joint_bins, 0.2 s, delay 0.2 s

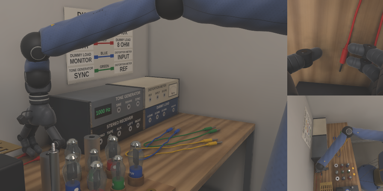R joints 102 -1 -119 68 -66 21 143, 887 128 21, 0 0 -100, 96 30 0, 48, tips 0 -37 162, 15 33 161, -15 35 163. Torso joints 677. Base. Camera -6 528 403, 71 -68 -19, -69 -72 0

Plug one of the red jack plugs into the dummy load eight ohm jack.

126 126 127 122 128 130 126 52 128 131 128 128 126 128 128 127 128 128 128 128 128
